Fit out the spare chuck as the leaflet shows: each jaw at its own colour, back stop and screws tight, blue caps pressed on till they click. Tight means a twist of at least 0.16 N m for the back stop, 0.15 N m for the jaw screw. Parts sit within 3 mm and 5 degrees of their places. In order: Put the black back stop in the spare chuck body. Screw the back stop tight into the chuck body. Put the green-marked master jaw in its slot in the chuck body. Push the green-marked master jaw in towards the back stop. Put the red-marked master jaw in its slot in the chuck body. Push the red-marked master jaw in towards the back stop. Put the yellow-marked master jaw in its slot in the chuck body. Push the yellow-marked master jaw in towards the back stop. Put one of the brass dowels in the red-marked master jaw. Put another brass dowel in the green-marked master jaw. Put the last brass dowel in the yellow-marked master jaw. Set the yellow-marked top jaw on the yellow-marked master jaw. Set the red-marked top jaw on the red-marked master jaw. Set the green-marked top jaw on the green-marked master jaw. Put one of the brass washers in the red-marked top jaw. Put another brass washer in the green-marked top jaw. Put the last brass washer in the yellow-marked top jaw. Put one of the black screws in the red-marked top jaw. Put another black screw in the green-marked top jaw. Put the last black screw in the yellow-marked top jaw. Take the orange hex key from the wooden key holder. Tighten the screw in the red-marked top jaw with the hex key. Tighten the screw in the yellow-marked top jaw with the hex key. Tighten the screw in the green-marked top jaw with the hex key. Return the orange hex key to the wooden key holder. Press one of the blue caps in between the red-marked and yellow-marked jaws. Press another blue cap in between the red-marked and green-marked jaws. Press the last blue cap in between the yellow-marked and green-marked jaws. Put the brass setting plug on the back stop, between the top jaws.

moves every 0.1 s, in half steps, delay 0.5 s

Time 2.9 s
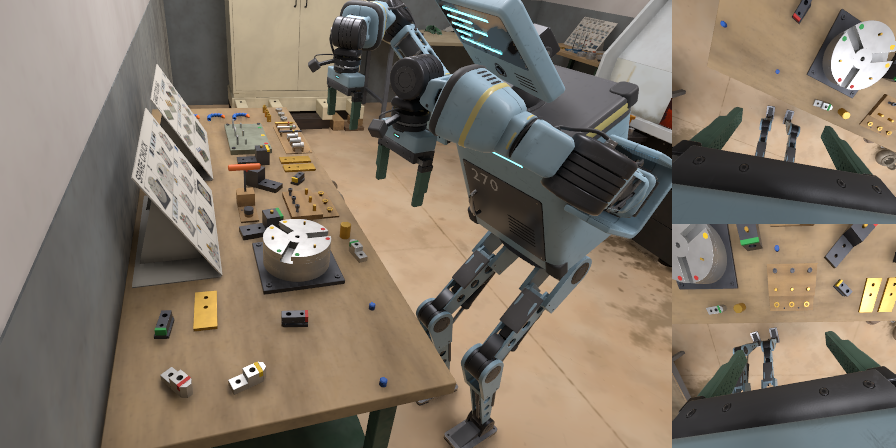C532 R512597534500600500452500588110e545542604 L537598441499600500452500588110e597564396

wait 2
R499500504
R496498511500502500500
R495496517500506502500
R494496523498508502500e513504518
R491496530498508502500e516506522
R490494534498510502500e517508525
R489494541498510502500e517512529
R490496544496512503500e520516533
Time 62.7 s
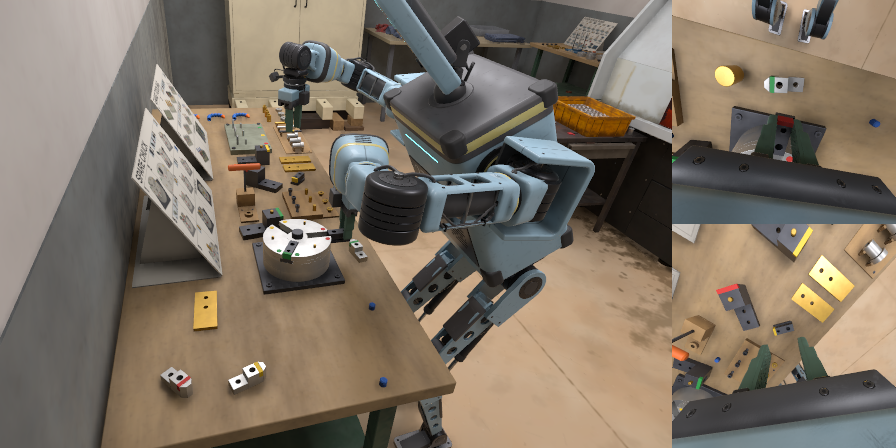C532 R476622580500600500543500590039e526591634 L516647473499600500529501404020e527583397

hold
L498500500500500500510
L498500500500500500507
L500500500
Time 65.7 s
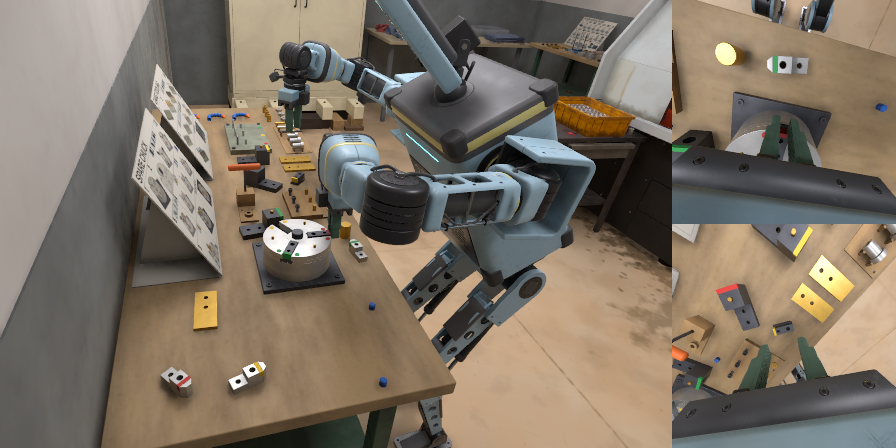C532 R476622580500600500543500590039e526591634 L508646471500600500528500404012e528583396

R509576480502394500500 L523460425
R509578480502390500500 L526472408
R509578480500392500500 L529480401
R509574480500398500500 L529484401
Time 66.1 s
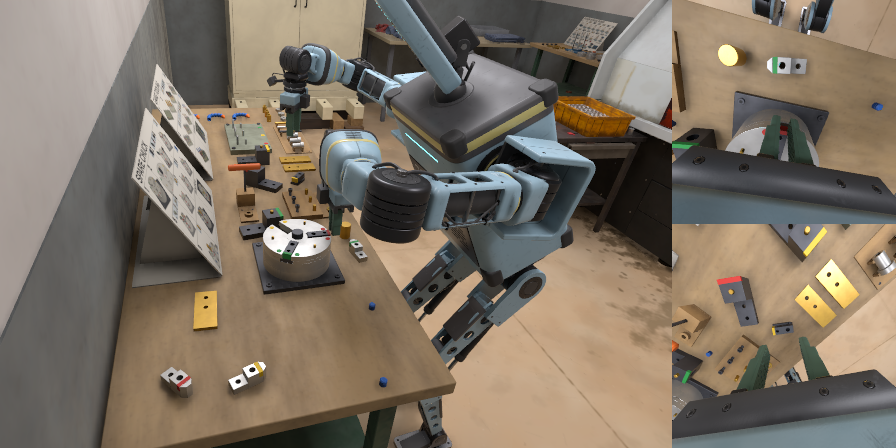C532 R477626579500600500526500596042e527591634 L509643470500600500528500404012e528581396

R507558484500416500500 L529486399e589502431
R504540489500440500500 L529486399e596502436
R503522495500468500500 L529486399e598510444
L531486401e599516452
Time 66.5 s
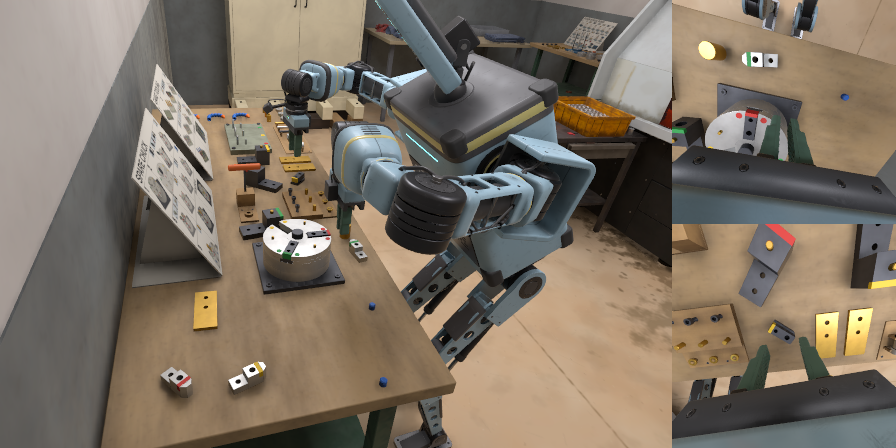C532 R478642576500600501453500588042e527593634 L514634456500600500528500404012e539578382

L529486401e601514460
L529486401e600514468
L529486399e595516477
L529486399e591518484
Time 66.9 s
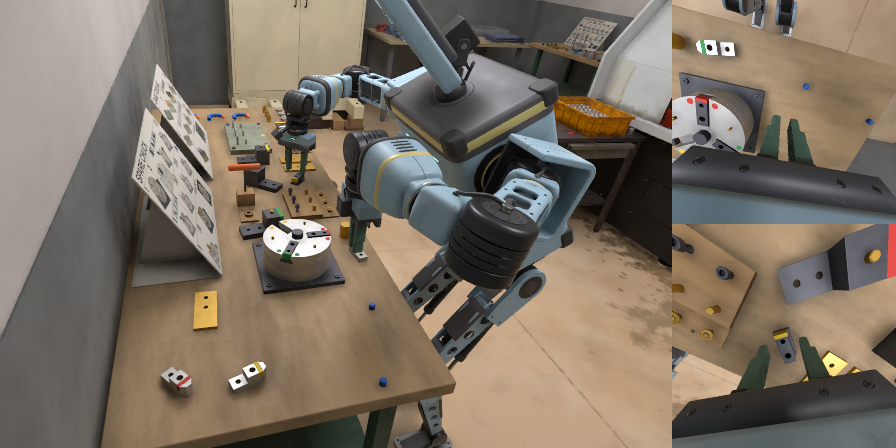C532 R480655572500600500410500544042e526596634 L520631434500600500528500404012e558579367

L527486400e584514491
L527486402
L528486404
L527488410
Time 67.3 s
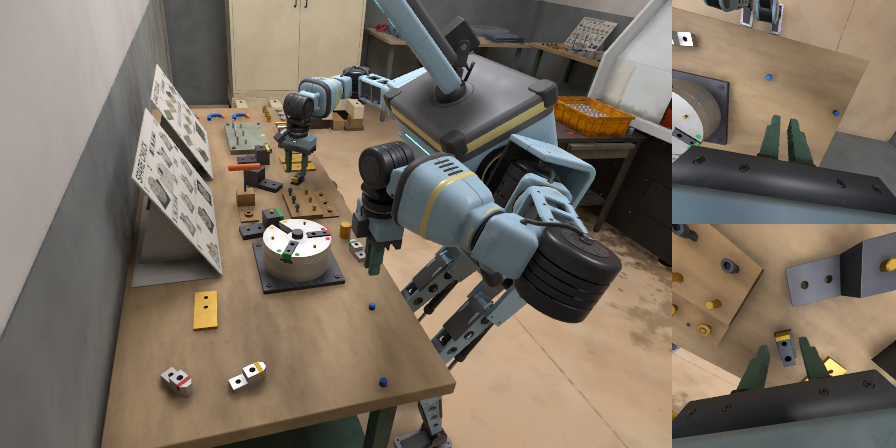C532 R480656572500600500408500540042e526596634 L526628412500600500528500404012e580582358

L520492429
L514494451
L508496474
hold
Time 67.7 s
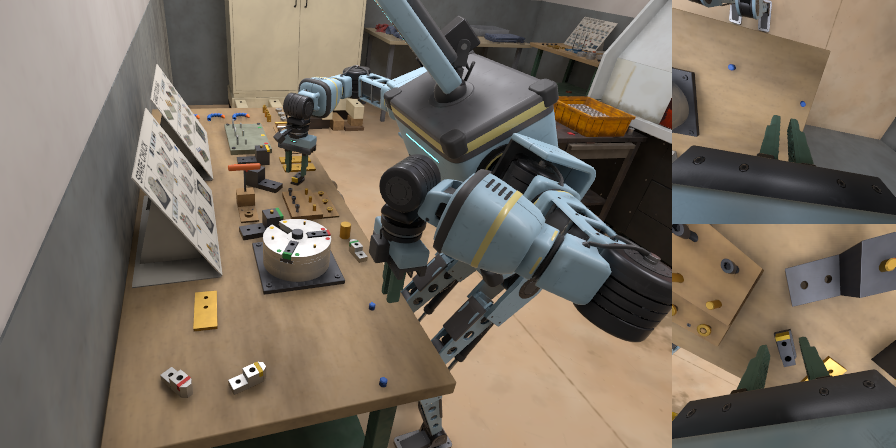C532 R480656572500600500408500540042e526596634 L532625391500600500528500404012e599585355

hold
hold
hold
hold
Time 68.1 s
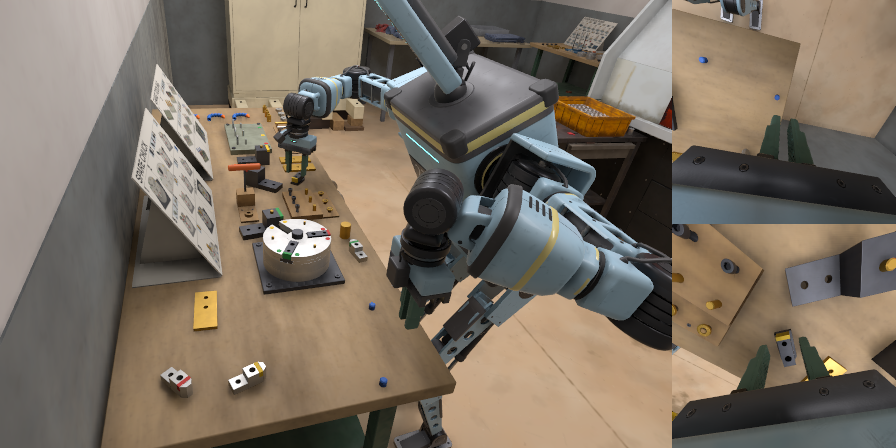C532 R480656572500600500408500540042e526596634 L537622375500600500528500404012e609588355

L498500500
hold
L498500500
hold
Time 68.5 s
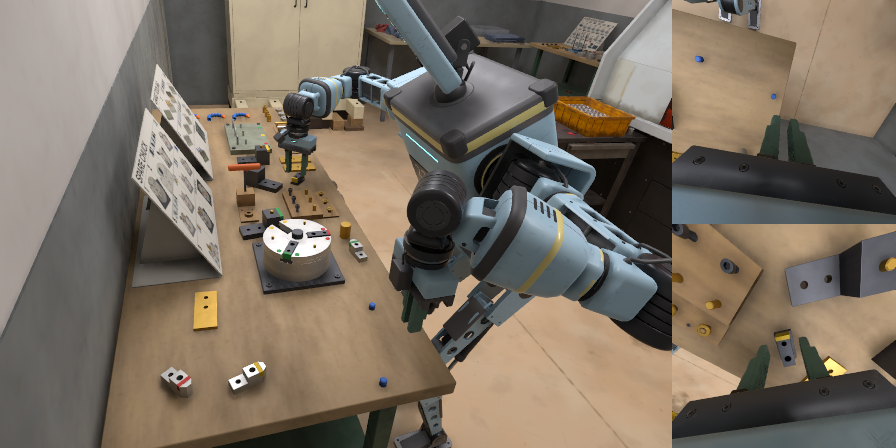C532 R480656572500600500408500540042e526596634 L537622374500600500528500404012e609588355

hold
R500516498
R497532496
R497534496
R500526498
hold
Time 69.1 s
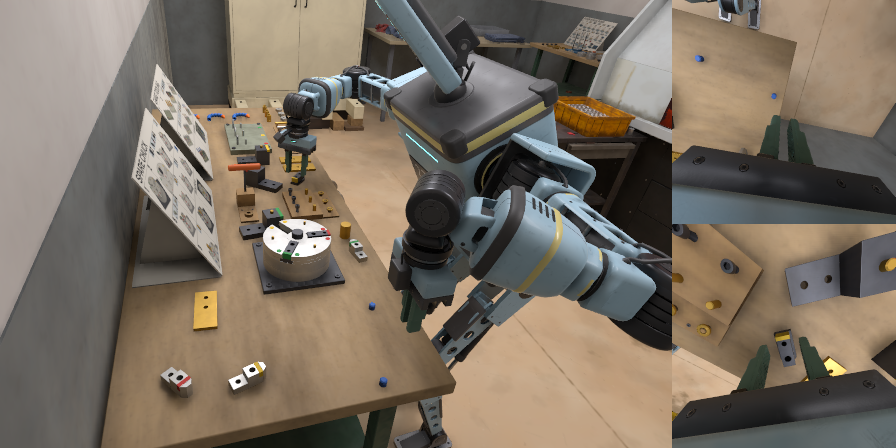C532 R480656572500600500408500540042e526596634 L537622374500600500528500404012e609588355

R500504502
hold
R500500500500500500474
hold
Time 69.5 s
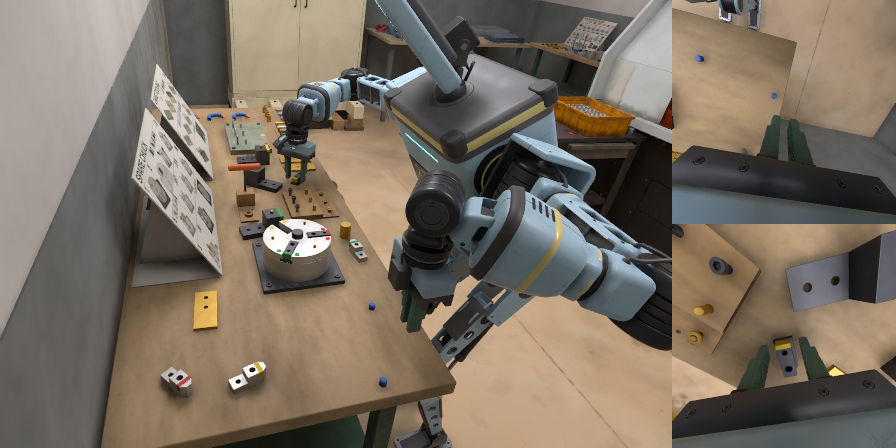C532 R480662572500600500408500540042e525597633 L537622374500600500528500404012e609588355

hold
hold
hold
R500500500500500500495
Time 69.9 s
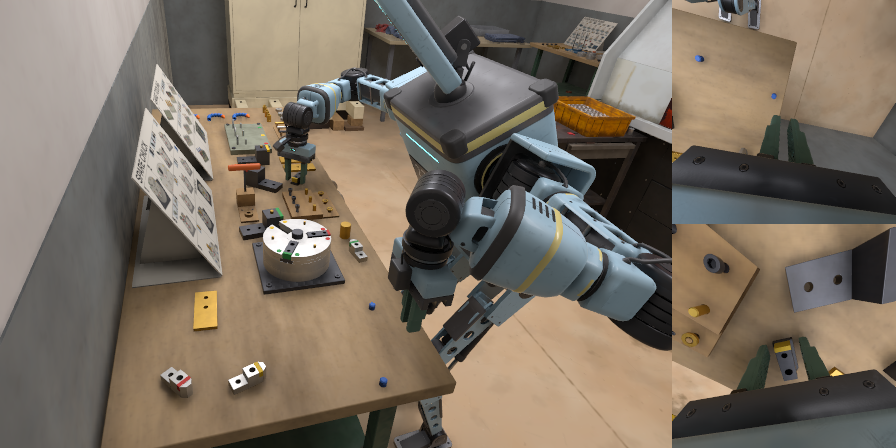C532 R480663572500600500408500540041e525598633 L537622374500600500528500404012e609588355

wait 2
R500480500
R499456496500502500500
R495430485500510500500
R494416468500522500500e471488485
R488424443500538500500
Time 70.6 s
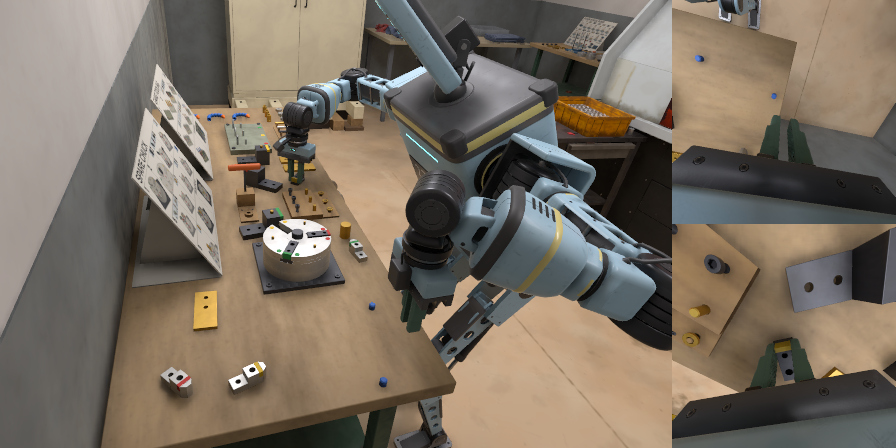C532 R480663572500600500408500540020e525598633 L537622374500600500528500404012e609588355

R484442420500552500500
R481466404500562500500
R480480398500566500500
R480488398500568500500
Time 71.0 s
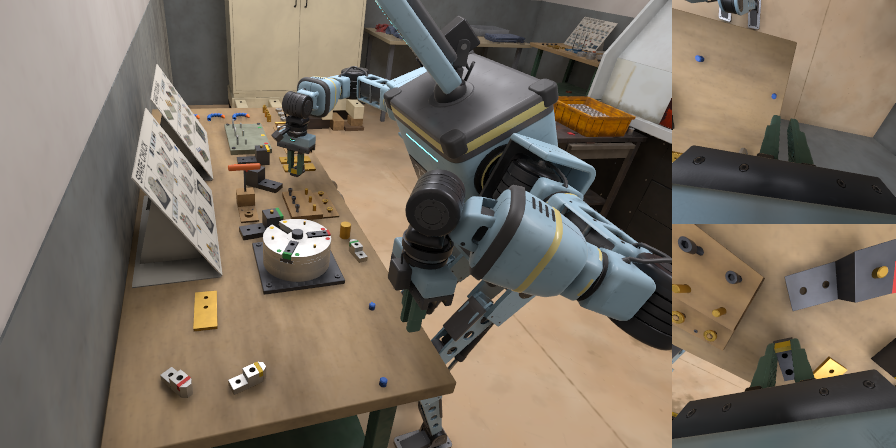C532 R479654570500600500410500543020e524597633 L537622374500600500528500404012e609588355

R480490398500570500500e429502417
R480490396498570500500e436498414
R480488396498570502500e441498407
R482492398500570500500e449500405
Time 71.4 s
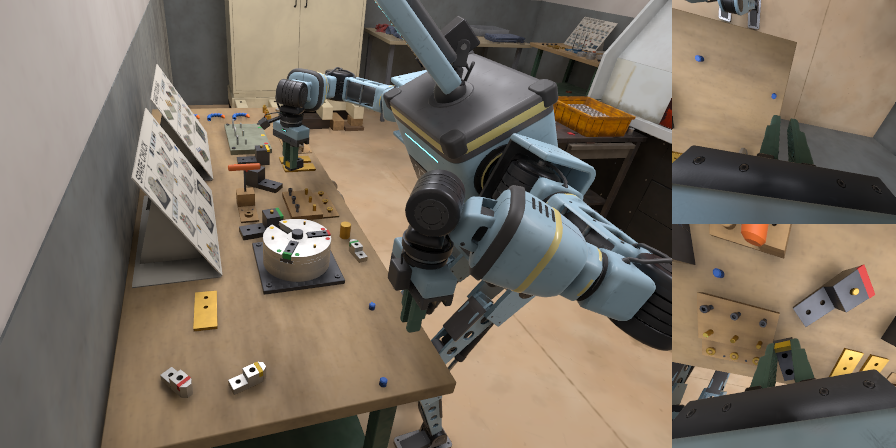C532 R476642555500600500431500572020e509597623 L537622374500600500528500404012e609588355

R482490396500570500500e457500404
R480490396498568500500e464498401
R480492396498568500500e470494402
R480496398500570500500e478496400
